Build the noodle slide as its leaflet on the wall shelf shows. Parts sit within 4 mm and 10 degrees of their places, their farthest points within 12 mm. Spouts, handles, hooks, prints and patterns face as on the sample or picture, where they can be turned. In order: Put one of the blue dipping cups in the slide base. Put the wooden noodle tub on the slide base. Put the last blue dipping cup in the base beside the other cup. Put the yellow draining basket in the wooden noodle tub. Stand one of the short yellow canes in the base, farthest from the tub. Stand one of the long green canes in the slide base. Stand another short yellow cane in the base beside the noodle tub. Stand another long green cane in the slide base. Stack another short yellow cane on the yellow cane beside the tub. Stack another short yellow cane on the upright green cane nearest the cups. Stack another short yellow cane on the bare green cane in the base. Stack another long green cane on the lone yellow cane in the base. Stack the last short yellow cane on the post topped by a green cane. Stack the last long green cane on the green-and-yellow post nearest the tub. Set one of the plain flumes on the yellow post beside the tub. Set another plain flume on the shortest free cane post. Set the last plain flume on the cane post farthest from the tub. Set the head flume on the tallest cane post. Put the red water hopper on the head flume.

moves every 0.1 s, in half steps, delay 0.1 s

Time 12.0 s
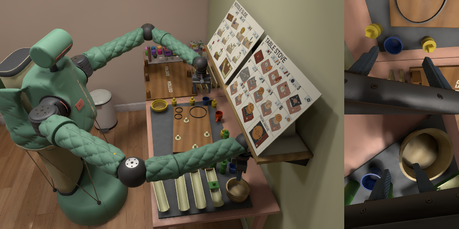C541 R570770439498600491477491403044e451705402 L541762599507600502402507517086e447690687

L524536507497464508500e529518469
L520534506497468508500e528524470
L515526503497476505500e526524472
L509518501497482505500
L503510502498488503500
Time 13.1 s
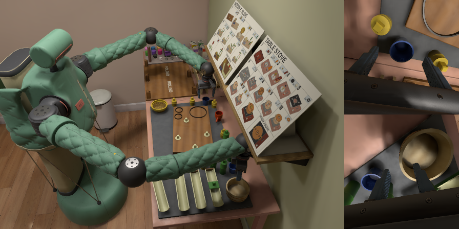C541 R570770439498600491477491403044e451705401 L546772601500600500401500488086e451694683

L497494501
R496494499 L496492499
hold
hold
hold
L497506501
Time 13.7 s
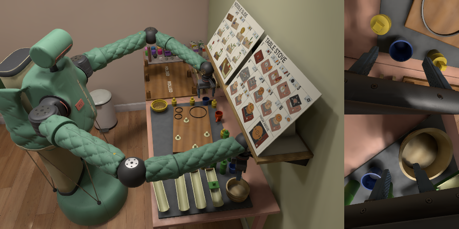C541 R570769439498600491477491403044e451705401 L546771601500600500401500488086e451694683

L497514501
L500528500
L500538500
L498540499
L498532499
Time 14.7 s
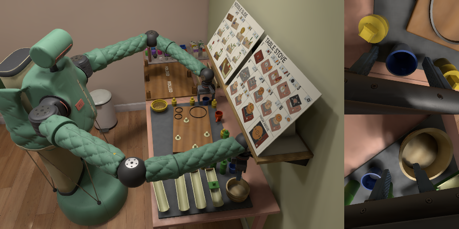C541 R570769439498600491477491403044e451705401 L546783601500600500401500488086e452699682

hold
hold
hold
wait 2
L498494499501500498496
L498484499
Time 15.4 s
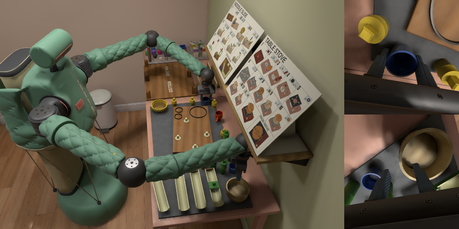C541 R570769439498600491477491403044e451705401 L546783601500600500401500488049e452699682

L496472499
L487454494
L477440487500498500500e505480493
L459434472499496502500e499472497
L437440457499496502500
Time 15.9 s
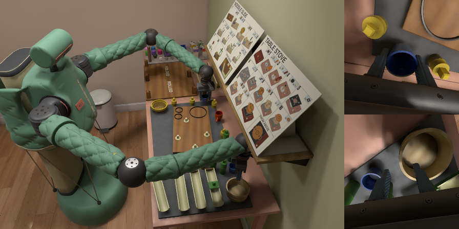C541 R570769439498600491477491403044e451705401 L543773599500600500401500487049e450693684

L423454447
L412466444500498500500
L405484452
L401498461e490500510
L401512468499498502500e492502509
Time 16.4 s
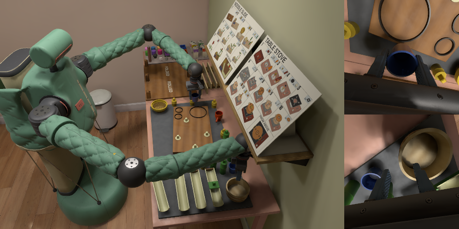C541 R570769439498600491477491403044e451705401 L521765586501600500401501485049e446690688

L407520473e494512508
L423524478e499518504
L440528485
L462522491
L477516494
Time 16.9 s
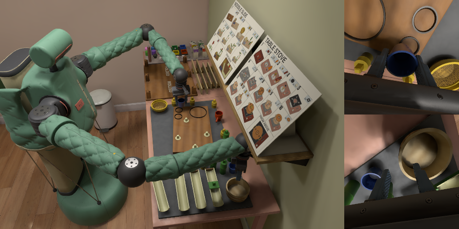C541 R570769439498600491477491403044e451705401 L502771581500600500401500484049e443692691

L488504497
hold
L498496499
hold
hold
hold
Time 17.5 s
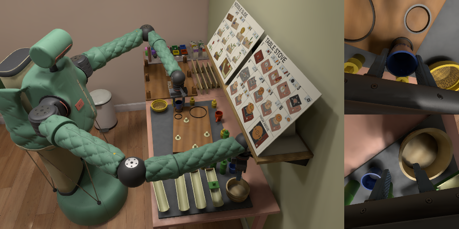C541 R570769439498600491477491403044e451705401 L500773580500600500401500485049e443693691

R501504498
R502514497 L497498501
R502530497 L497506501503500499500
R499540497 L497514501
R498538496 L498520499
R496532495 L498520499
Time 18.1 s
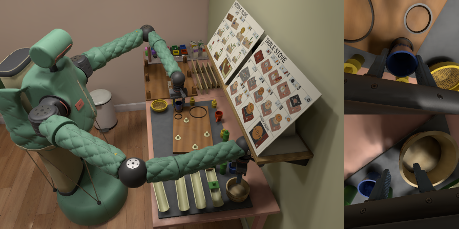C541 R571777438498600491477491403044e451709402 L500775581500600501401500484049e444694691

R497522498 L497514501
R497512501500500500500 L497508501
R497502501
L498500499
hold
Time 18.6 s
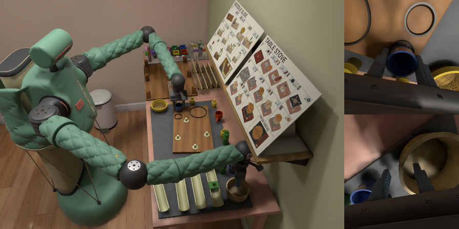C541 R571781437498600491477491403044e451711402 L500778581500600501401500485049e444695691

R498496499500500500460 L498498499500500500521
R498498499500500500460
R497498501500500500460
R497496501500500500464
hold
hold
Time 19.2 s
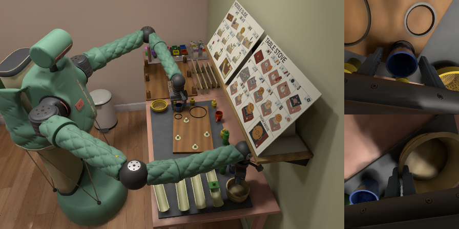C541 R571782437498600491477491403005e451711402 L500779580500600501401500485070e444695691

R497490501 L497492501
R497480501 L497482501
R494460501499498497500 L497464501
R488436504497496493500 L497444501e502476494
R473418511495492487500e485464475 L491438503500506500500
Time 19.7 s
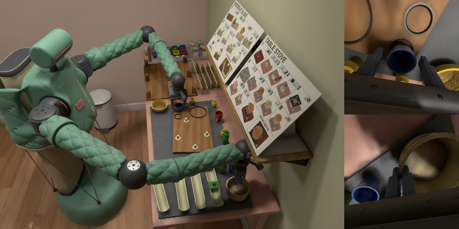C541 R570776438499600491478491403005e450707400 L499774581500600501401500485070e443692691

R458412519494490481500 L479444510500514500500
R449414533495490479500 L461456522500522500474
R445430545496492485500 L439472536500528500500
R446438560497494491500 L424480547500534500500
R449444574499496494500 L416492552500536500500
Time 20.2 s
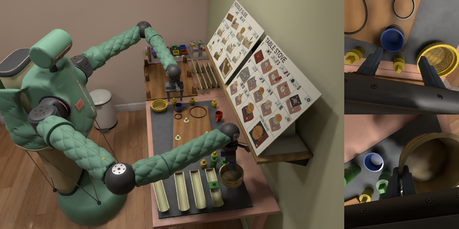C541 R560758444514598486483489402005e442698389 L492763585500600501400500499066e437688697

R449456584 L413500552500534500500
R453464594501498503500 L412504551499534502500e433514548
R456474599499500504500 L422504546499532502500
R462482605501502506500 L435504538500526500500
R468490604501502506500 L453502526500518500500
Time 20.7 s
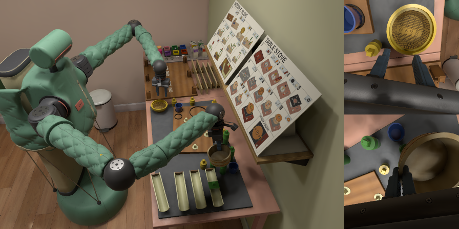C541 R547747469515598486485488402005e445694394 L469763599501600500405501532044e415693714

R473498603501500506500e545498562 L470500516502512501500
R474506606501500506500e544502564 L483500508
R478508603504502505500e546506571 L492498502500502500500
R479512605504502505500
R481514608502502504500
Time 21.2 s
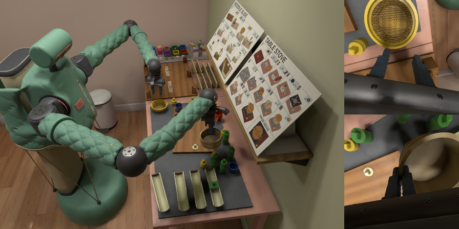C541 R541748497510599487484489402005e455693409 L463764603501600500408501539044e411693717

R482516607501502506500
R484520608
R485520604502500504500
R485520604502500504500
R487522603502502504500
